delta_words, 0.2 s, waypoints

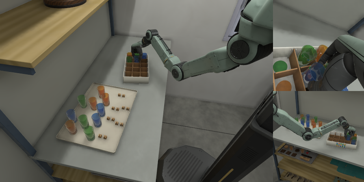R 10 730 1148, -1 100 0, -69 -1 73, 25, tips 20 25 149, 20 85 150, 8 54 75, -14 52 67. Base. Camera 817, 1 69 72, 100 -1 0

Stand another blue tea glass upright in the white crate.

R down 7 tipaway 0 close 15t500512498i502487497m500500500r500500500 B500500500
